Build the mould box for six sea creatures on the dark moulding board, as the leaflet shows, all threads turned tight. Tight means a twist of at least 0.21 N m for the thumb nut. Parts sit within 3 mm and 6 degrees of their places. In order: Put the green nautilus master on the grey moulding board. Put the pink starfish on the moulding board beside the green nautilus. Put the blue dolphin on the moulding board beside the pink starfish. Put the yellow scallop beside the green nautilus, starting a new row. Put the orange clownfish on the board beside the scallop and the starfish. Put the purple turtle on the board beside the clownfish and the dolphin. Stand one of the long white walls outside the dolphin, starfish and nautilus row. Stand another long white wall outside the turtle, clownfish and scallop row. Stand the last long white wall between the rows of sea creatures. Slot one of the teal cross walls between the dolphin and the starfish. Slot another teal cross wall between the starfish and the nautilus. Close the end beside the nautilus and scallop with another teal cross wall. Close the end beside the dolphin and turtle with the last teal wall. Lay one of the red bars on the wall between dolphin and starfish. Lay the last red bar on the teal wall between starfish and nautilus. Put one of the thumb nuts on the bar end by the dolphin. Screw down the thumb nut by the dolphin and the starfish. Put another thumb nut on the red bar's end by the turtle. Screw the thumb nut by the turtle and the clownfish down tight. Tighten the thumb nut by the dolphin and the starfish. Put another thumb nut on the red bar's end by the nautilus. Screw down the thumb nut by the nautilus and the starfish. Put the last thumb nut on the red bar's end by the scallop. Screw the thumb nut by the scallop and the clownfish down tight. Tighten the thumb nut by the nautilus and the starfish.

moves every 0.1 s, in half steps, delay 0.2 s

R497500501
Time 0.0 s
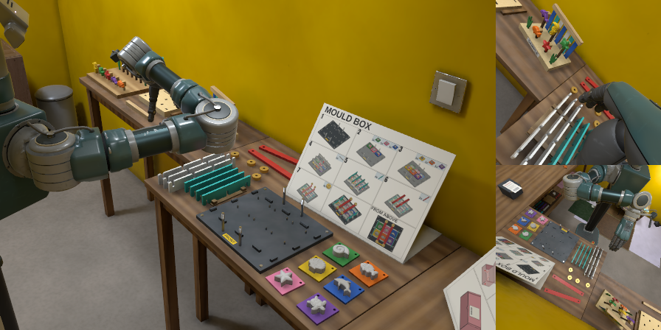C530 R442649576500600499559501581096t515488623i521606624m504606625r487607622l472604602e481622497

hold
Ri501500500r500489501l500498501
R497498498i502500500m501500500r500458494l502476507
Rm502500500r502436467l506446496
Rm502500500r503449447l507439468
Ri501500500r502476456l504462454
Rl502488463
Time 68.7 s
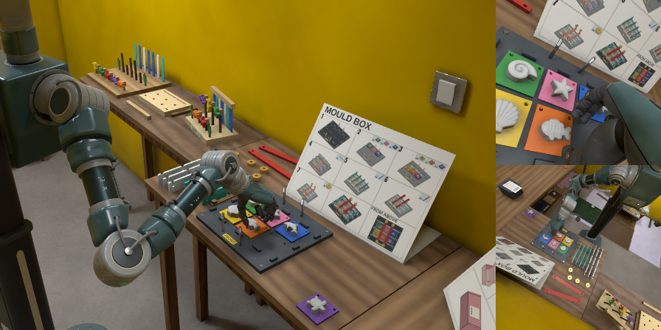C530 R508695510501600502591499541039t515520624i523574625m507575625r490540565l478540559e438664433

R558502389498502499500e483472471
R558502392498504499500
R558502392
R558504392498502499500
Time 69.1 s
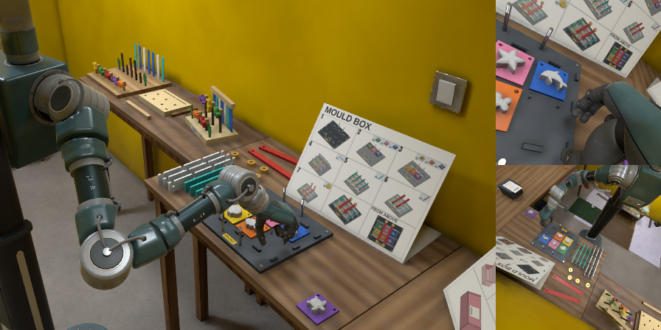C530 R520695488501600502592499539042t515518624i523575625m507576625r490540566l478539559e433659427

R558502392498502499500
R557504393
R554504398498502499500
R543510418498502499500
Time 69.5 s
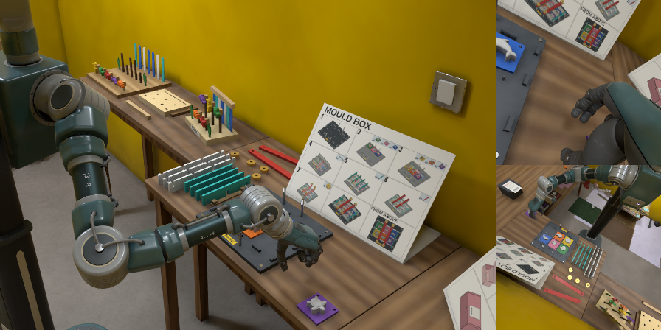C530 R532695466501600501593498537042t515518624i523575625m507576625r490540566l478539559e433655424

R531514441
R515514471498502499500
R504510491
hold
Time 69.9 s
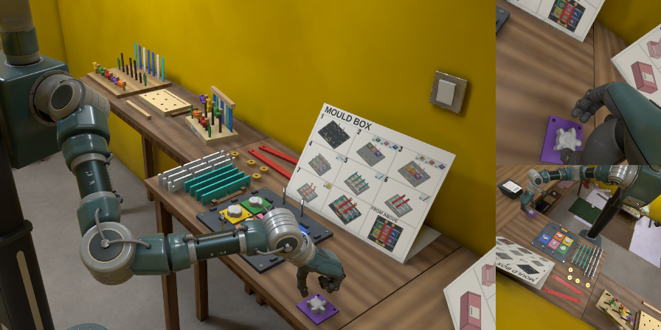C530 R541697449501600501593498536042t515518624i523575625m507576625r490540566l478539559e437653424

hold
hold
R499500502
R499502502
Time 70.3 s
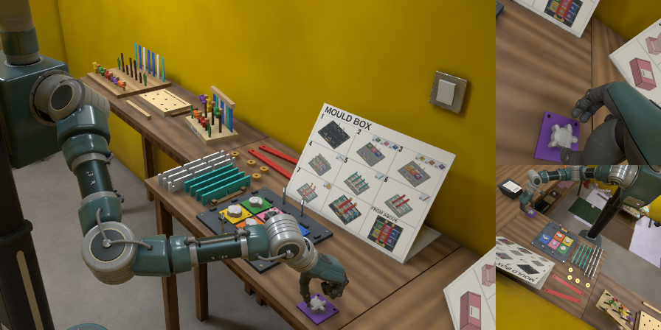C530 R542698447502600500593498536042t515518624i523575625m507576625r490540566l478539559e437653424

R498518503
R497532505
R498534503
R499524502
R499512502
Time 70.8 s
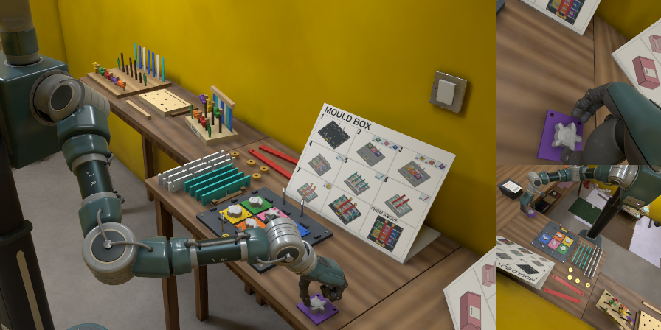C530 R542702448502600500593498536042t515518624i523575625m507576625r490540566l478539559e437654425

hold
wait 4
R501498503
hold
hold
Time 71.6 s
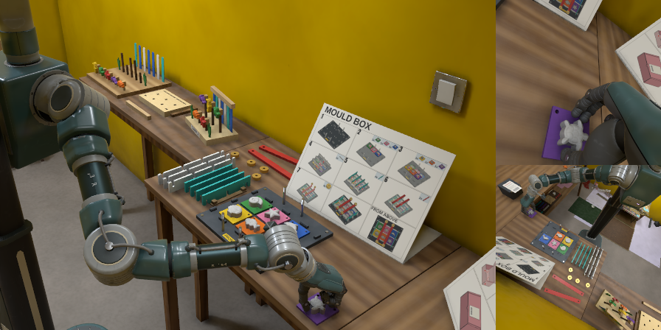C530 R542705448502600500593498536042t515518624i523575625m507576625r490540566l478539559e437655426

hold
R496498502500502500500
hold
hold
R497498501
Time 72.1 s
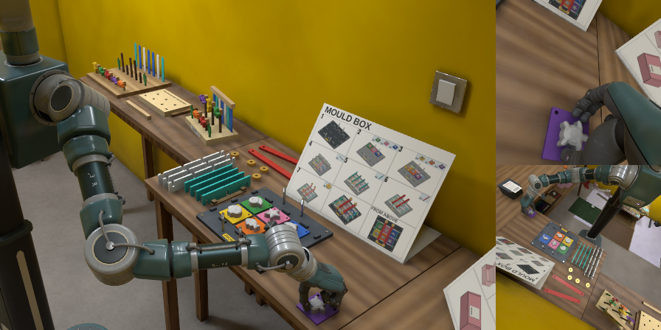C530 R542705448502600500594498535042t515518624i523575625m507576625r490540566l478539559e437655426

hold
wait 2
Rt500506500i500496500m500495500
hold
Ri500496500m500495500
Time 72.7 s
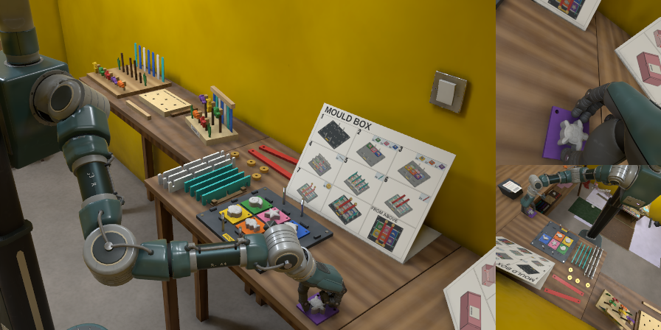C530 R542705448502600500594498535042t515518624i523575625m507576625r490540566l478539559e437655426

Rt500504500i500496500m500495500
Rt500504500i500496500m500495500
Rt500504500i500496500m500499500
Rt500499500i500496501
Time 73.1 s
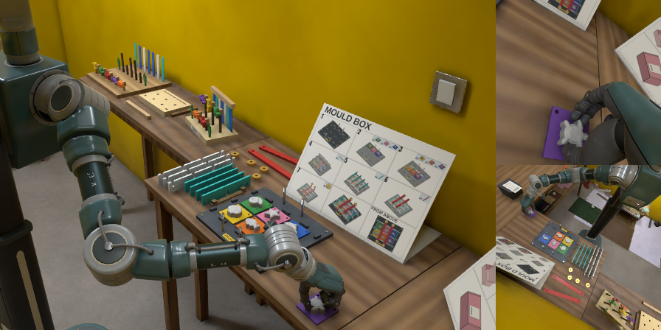C530 R542705448502600500594498535030t515524625i523570625m507570626r490540566l478539559e437655426

Ri500496500
Ri500494500
Ri500493500
Ri500494500
